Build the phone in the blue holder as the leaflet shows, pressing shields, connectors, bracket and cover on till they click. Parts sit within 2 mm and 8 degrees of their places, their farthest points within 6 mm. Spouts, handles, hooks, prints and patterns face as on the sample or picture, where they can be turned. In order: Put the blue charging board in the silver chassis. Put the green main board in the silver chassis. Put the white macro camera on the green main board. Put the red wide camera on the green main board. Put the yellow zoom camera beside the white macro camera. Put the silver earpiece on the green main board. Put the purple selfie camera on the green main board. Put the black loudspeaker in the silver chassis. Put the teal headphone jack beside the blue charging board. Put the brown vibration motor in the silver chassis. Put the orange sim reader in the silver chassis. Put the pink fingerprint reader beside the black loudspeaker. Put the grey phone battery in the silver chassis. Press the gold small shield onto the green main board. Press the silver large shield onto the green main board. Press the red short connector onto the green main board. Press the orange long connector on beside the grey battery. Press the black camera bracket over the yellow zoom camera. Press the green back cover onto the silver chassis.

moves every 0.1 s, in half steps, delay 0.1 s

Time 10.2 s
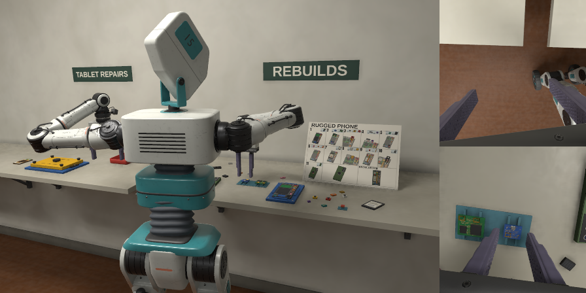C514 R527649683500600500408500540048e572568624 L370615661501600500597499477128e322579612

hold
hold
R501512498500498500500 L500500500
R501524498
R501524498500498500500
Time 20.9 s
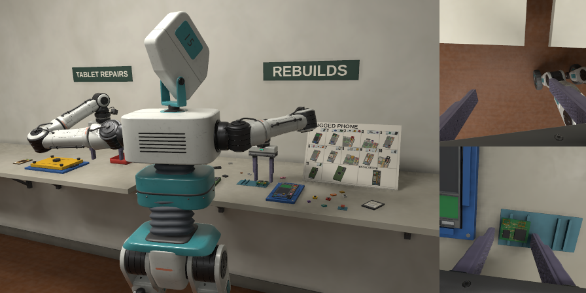C514 R548654676500600500409500542064e582569611 L370615661500600500597500478128e322579612

hold
R500496500
R501488498
R501474498
R500466500
R500474500
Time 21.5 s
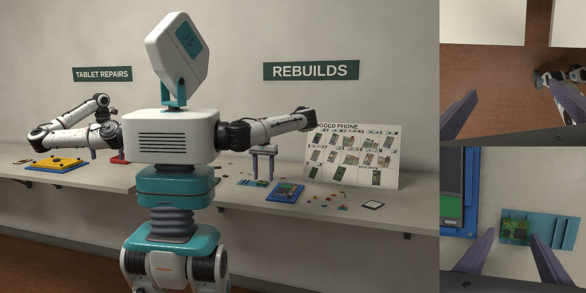C514 R549652676500600500409500542064e583568611 L370615661500600500597500478128e322579612

R500486500
R500494500
hold
hold
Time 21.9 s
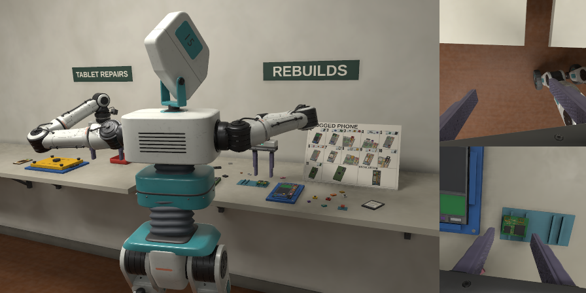C514 R549647676500600500409500542064e583567610 L370615661500600500597500478128e322579612

R504510502
R506518502
R508526501
R508530501
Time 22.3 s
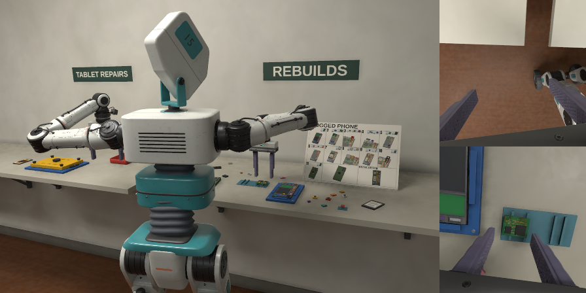C514 R549649676500600500409500542064e583568610 L370615661500600500597500478128e322579612

R504524500
R500514500
R499508502
R500506500
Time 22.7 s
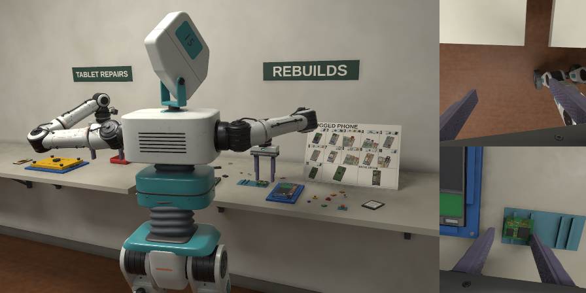C514 R550654676500600500409500542064e583570611 L370615661500600500597500478128e322579612

hold
hold
R503504499498502499480
hold
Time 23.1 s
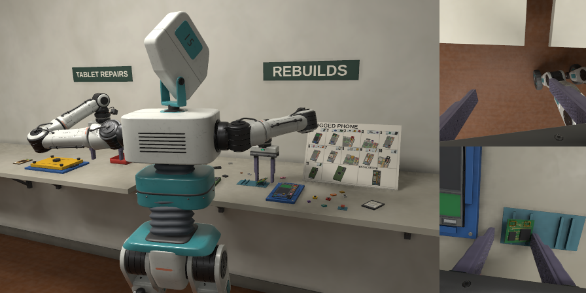C514 R550654677500600501409499542065e583570611 L370615661500600500597500478128e322579612

hold
hold
hold
hold
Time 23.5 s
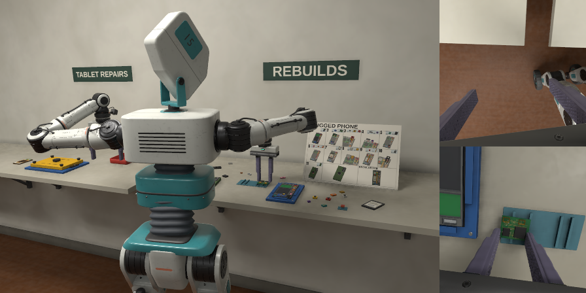C514 R550654677500600500410499543045e583570611 L370615661500600500597500478128e322579612

hold
hold
R500500500500500500500
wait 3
R500500500500500500519
hold
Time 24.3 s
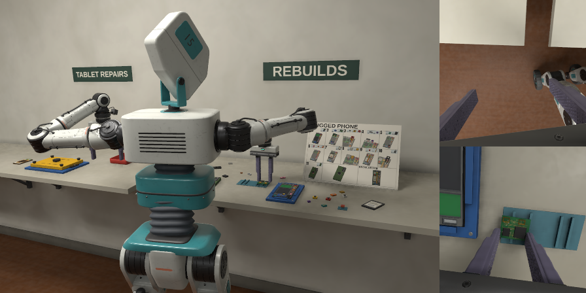C514 R550654677500600500410500543045e583570611 L370615661500600500597500478128e322579612

hold
hold
hold
hold
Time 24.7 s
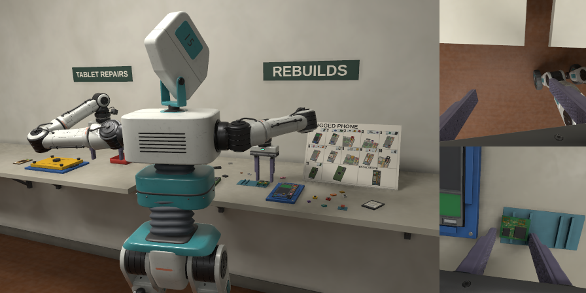C514 R550654677500600500410500543059e583570611 L370615661500600500597500478128e322579612

hold
R503496499
R503488499
R501474498
R500468500
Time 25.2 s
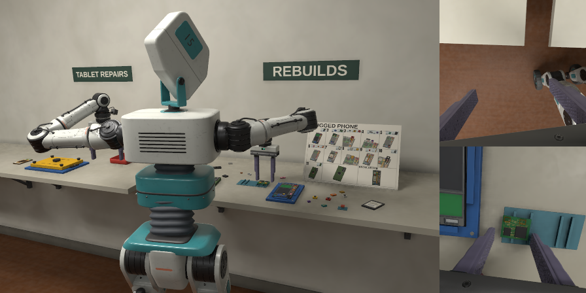C514 R550653677500600500410500543064e583569611 L370615661500600500597500478128e322579612

R500474500
R500484500
hold
hold
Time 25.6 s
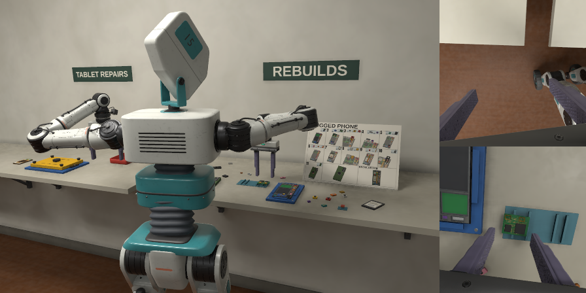C514 R550647676500600500410500543064e583568610 L370615661500600500597500478128e322579612

hold
R500508500
R503518499500498500500
R505526498
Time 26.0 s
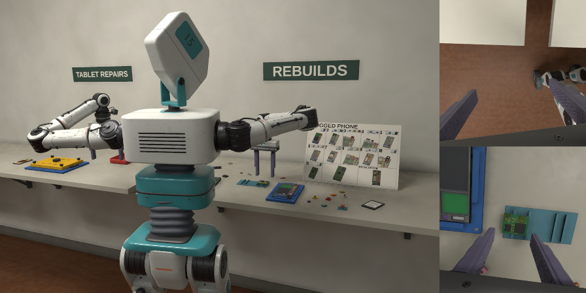C514 R550647676500600500410500543064e583568610 L370615661500600500597500478128e322579612

R505530498
R501524498
R500514500
R500508500
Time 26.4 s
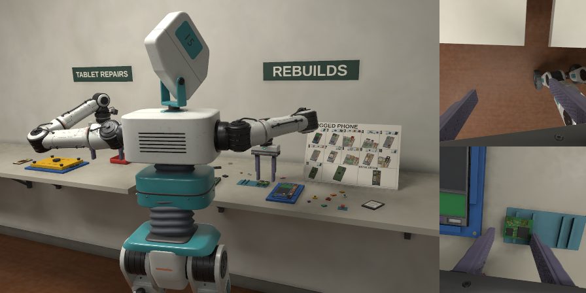C514 R551653676500600500409500542064e583570610 L370615661500600500597500478128e322579612

R500506500
hold
hold
R500500500500498500481
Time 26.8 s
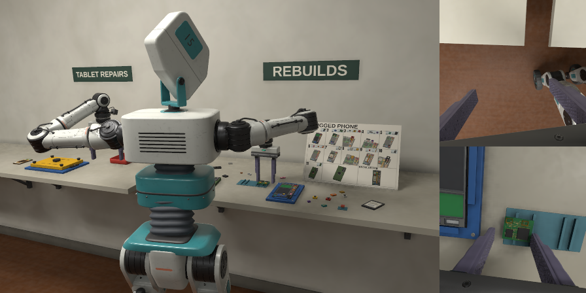C514 R551654676500600500409500542064e583571610 L370615661500600500597500478128e322579612

hold
hold
hold
hold
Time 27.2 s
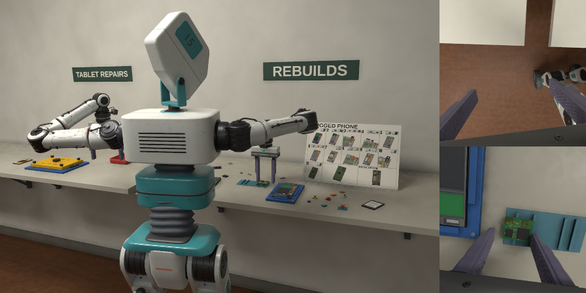C514 R551654676500600500409500541061e583571610 L370615661500600500597500478128e322579612

hold
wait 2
R500494500
R500486500
R500472500501502498500
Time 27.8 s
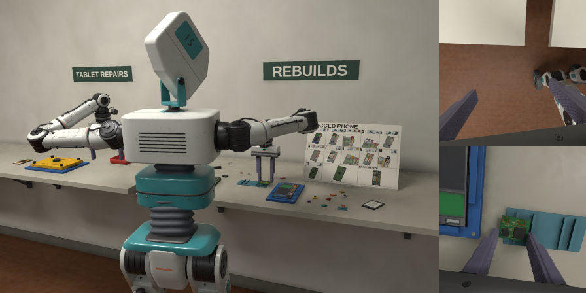C514 R551653676500600500409500541050e583570610 L370615661500600500597500478128e322579612

R500460500500506500500
R504458495500524500500
R510462491500548500500
R516478483500576500500e508482482
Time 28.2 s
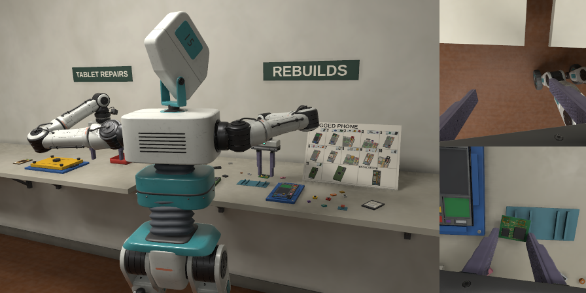C514 R552645675500600500415500553050e584568609 L370615661500600500597500478128e322579612

R520490478499596502500
R526498476499606502500
R526500474500608500500
R527500473500608500500
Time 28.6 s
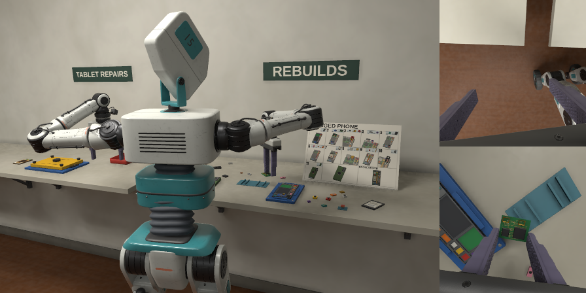C514 R557643671500600500472500596050e586566603 L370615661500600500597500478128e322579612

R527500473500610500500
R527500473500610500500e512498468
R527500473500608500500e510494467
R527500473499608502500
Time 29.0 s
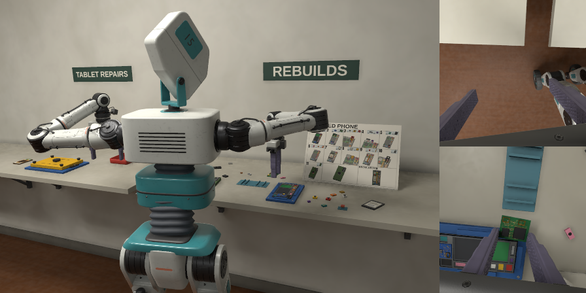C514 R562643665500600500543499590050e589566596 L370615661500600500597500478128e322579612

R527500473499610502500
R526504474500610500500
R526512474498608499500
R523520477498600499500e507504475
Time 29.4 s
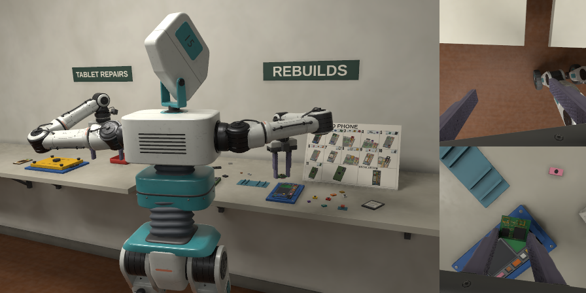C514 R568643659500600500596500529050e592567588 L370615661500600500597500478128e323580612

R519524482500588500500e505502478
R512520488501560498500
R507512494500532500500
R501504498500514500500
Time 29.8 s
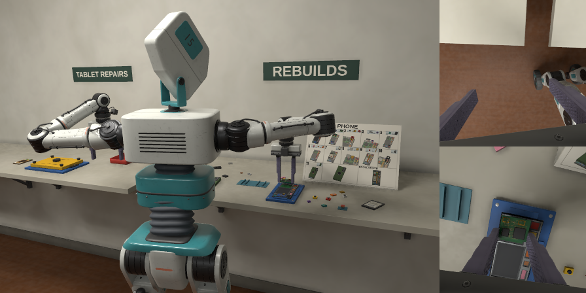C514 R572648655500600500594500467050e593568584 L370615661500600500597500478128e322579612

hold
hold
hold
R500508500
R499516497
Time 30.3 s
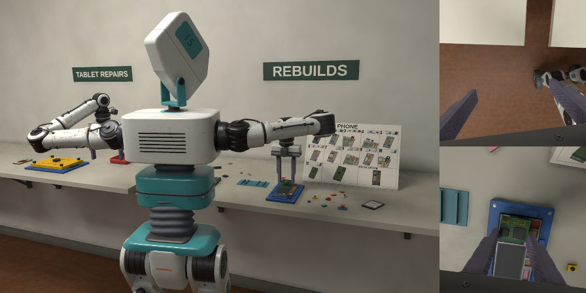C514 R572648655500600500592500461050e593569584 L370615661500600500597500478128e322579612

R497518497
R497514497
R499510497
R500508500
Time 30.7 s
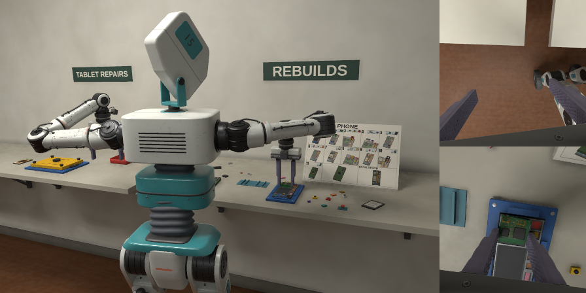C514 R571652655500600500592500461050e593569584 L370615661500600500597500478128e322579612

R500506500
hold
hold
R500498500
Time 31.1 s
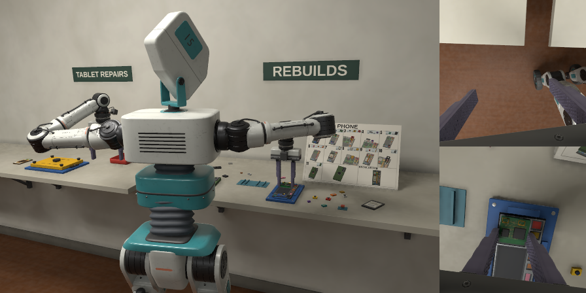C514 R571652654500600500592500461050e593570584 L370615661500600500597500478128e322579612

R500490500
R500474500
R500462500500494500500
R501462503500474500500
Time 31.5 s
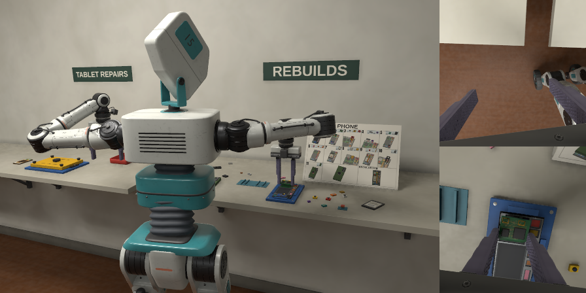C514 R571650654500600500592500461050e593569584 L370615661500600500597500478128e322579612

R501470503500452500500
R503482503500424500500
R503492503500402500500e499494502
R502498505498394499500e499496508
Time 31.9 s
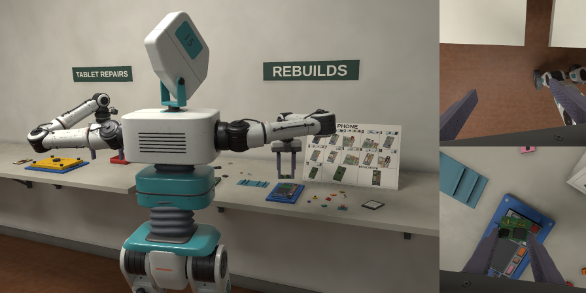C514 R572643655500600500600500506050e593568583 L370615661500600500597500478128e322579612

R501500507500390500500
R502502505500388500500
R504500506500390500500e499494502
R504500506500390500500
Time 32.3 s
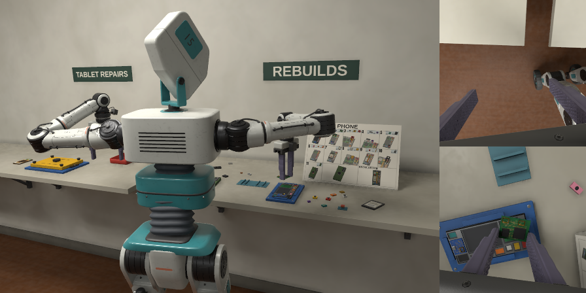C514 R572643656500600500563500578050e593568584 L370615661500600500597500478128e322579612

R501498507500388500500
R502500505500388500500
R502502505500388500500
R502506505501390498500
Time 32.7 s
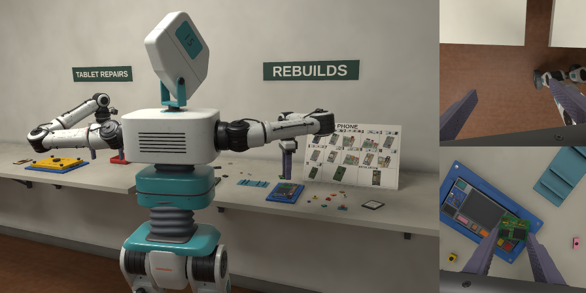C514 R573643657500600500484500599050e592568585 L370615661500600500597500478128e322579612

R502510505501390498500e498498510
R502518505500396500500e498498510
R503524503500410500500e498504510
R502520501500438500500e499502502
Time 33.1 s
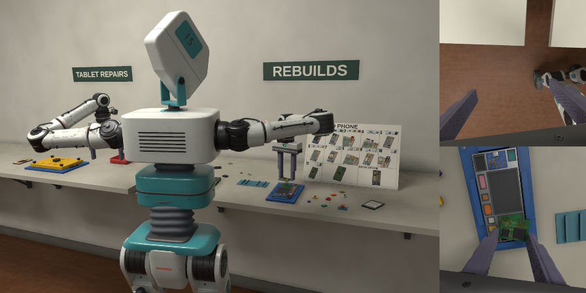C514 R573645659500600500423500564049e592568586 L370615661500600500597500478128e322579612

R501510503501468498500e500500500
R499504502501486498500
hold
R500500500
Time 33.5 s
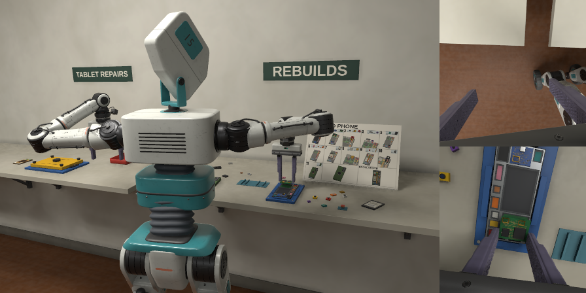C514 R573649659500600500407500537049e592569587 L370615661500600500597500478128e322579612

hold
R500500500
R501508498
R501516498
R499518497
R499514497
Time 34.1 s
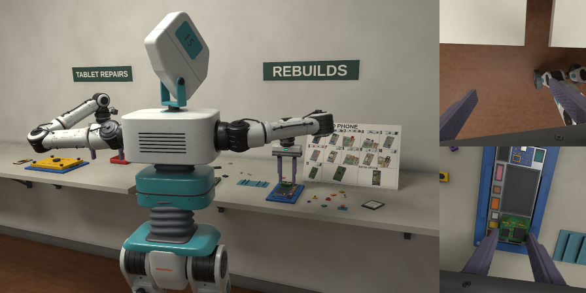C514 R574650659500600500407500537049e592569587 L370615661500600500597500478128e322580612

R499510497
R500508500
hold
hold
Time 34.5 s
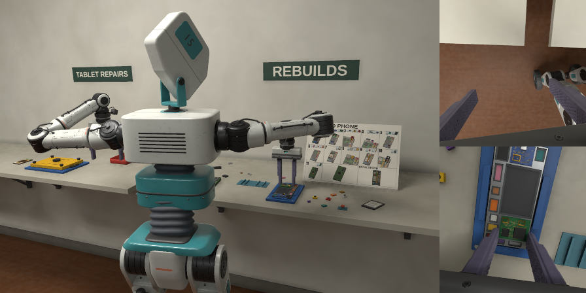C514 R573652658500600500407500537049e592570587 L370615661500600500597500478128e322579612

hold
R500500500
R500498500500502500510
R500498500500500500505
R502498501500500500500
hold
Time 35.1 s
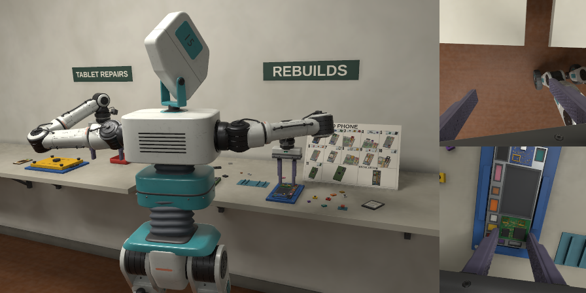C514 R573652658500600500407500537049e592570587 L370615661500600500597500478128e322580612

hold
hold
hold
R500494500
R500486500
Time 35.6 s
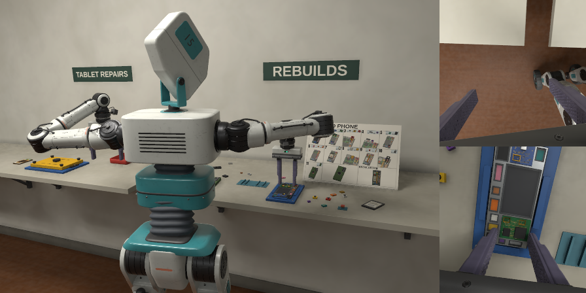C514 R574652658500600500407500537054e592570587 L370615661500600500597500478128e322580612

R500474500
R503466497500504500500
R520466489500514500500
R543472477500526500491
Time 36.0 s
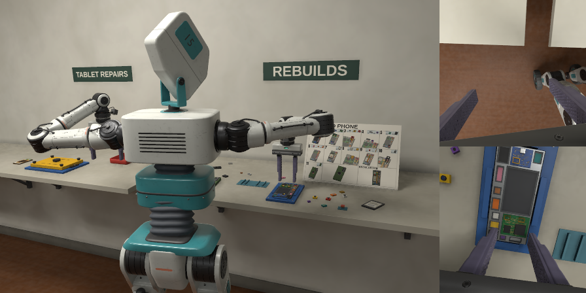C514 R574647658500600500408500538054e592569586 L370615661500600500597500478128e322579612

R575484458499540502500
R603496444499552502482
R620500434500558500500
R626502430499558497477
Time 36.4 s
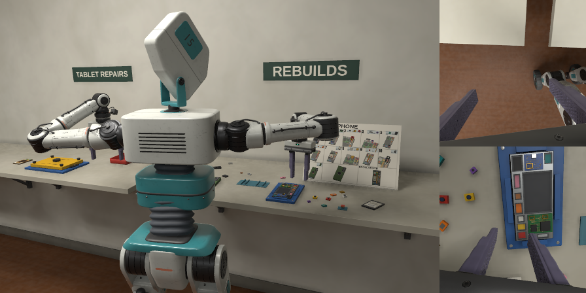C514 R589643650499600500422499563052e594570575 L370615661500600500597500478128e322580612

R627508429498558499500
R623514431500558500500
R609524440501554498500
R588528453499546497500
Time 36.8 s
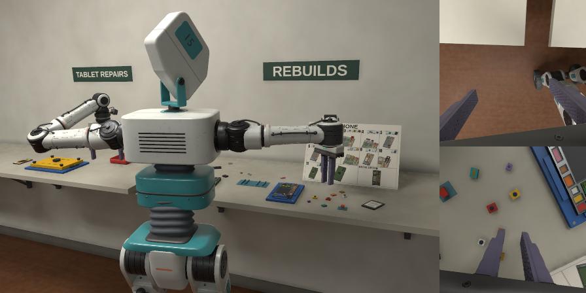C514 R617645634499600500457499590029e593573563 L370615661500600500597500478128e322580612

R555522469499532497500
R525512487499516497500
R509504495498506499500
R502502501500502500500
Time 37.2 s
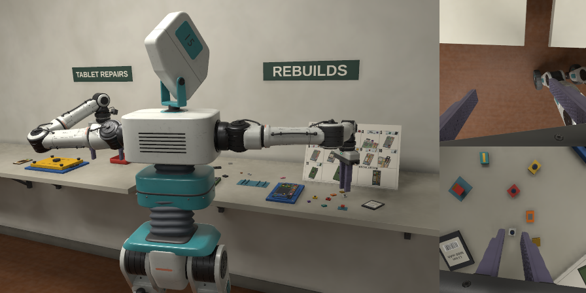C514 R630649627500600500482500598029e593574562 L370615661500600500597500478128e322580612

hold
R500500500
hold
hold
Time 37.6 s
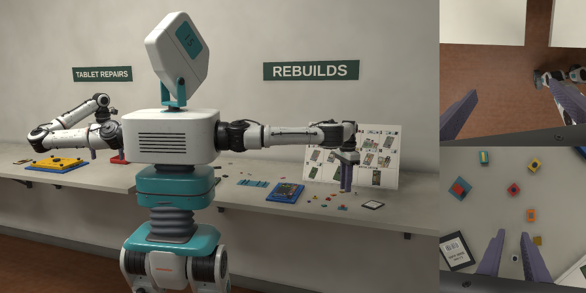C514 R630649627500600500483500598029e593574562 L370615661500600500597500478128e322580612

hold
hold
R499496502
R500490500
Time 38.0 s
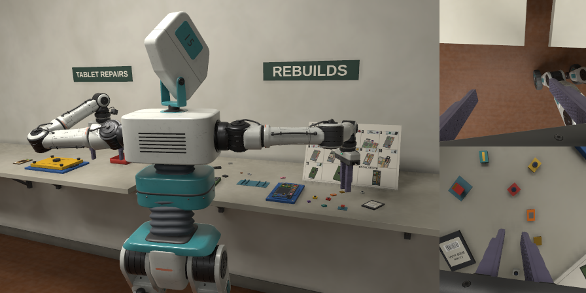C514 R630649627500600500483500598029e593574562 L370615661500600500597500478128e322579612

R500478500
R502470496
R512476483500502500500
R525486467500506500500
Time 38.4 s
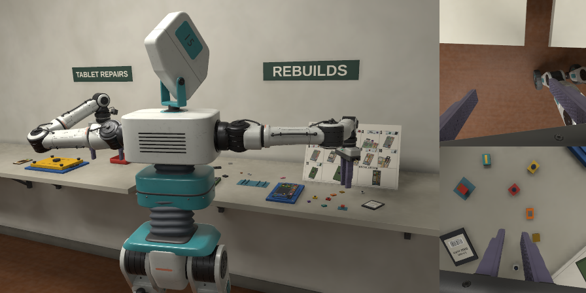C514 R631644626500600500483500598029e593574561 L370615661500600500597500478128e322579612

R541494446500510500500
R553498429500510500500
R553500427500510500500
R545500437498510499500
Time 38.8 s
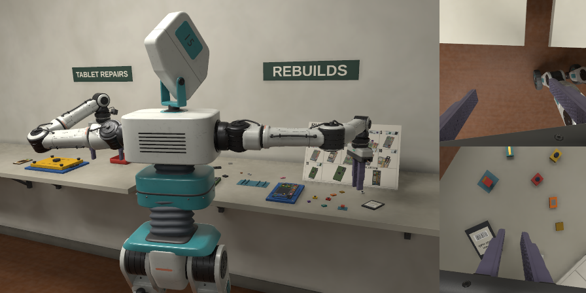C514 R640643613500600500489500599029e592574556 L370615661500600500597500478128e323580612

R529500458498506499500
R516500479500504500500
R506500492
hold
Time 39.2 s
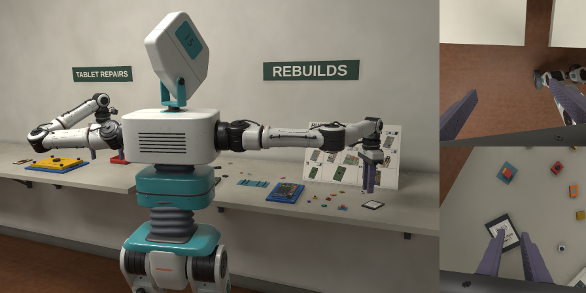C514 R646643606499600500494500600029e592575553 L370615661500600500597500478128e322580612

hold
B500500501
B500500510
B500500527
R498500504 L498500499 B500500545
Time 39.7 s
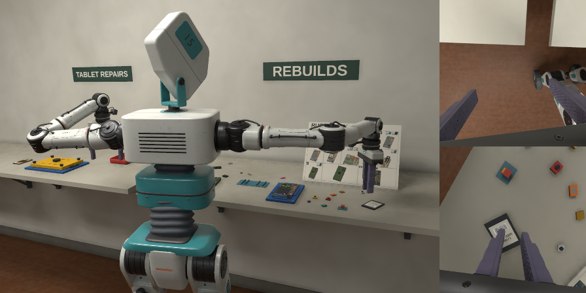C514 R645643607500600500493500600029e592575555 L369615660500600500598500479128e322579610

B500500556
R499500502 L498500499 B500500559
B500500554
B500500543
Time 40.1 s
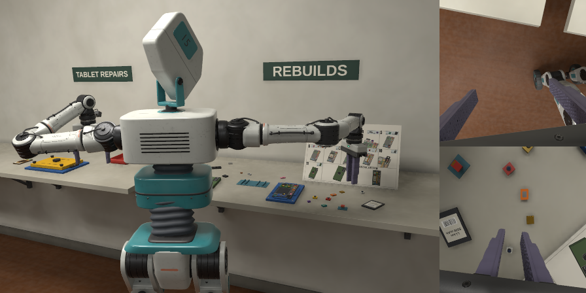C514 R639643633500600500480500598029e593575577 L358615647500600500600500492128e318580589

B500500526
L502500501
R503500497
L502500501
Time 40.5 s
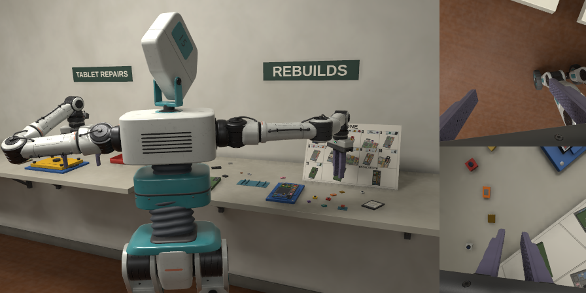C514 R631643653500600500469500595029e592575589 L350615636500600500600500503128e317580577

hold
hold
hold
hold
R507500494
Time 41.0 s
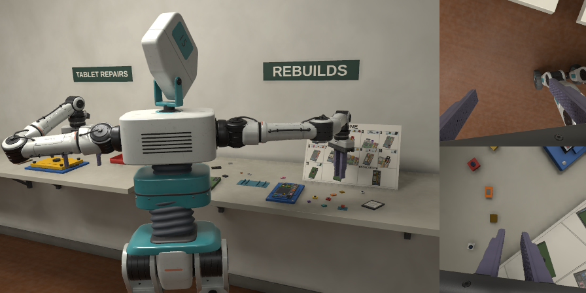C514 R631643652500600500469500595029e592575588 L350615637500600500600500503128e317579577

R517502486500502500500
R543508466500508500500
R563516449500510500500
R573524442500512500500
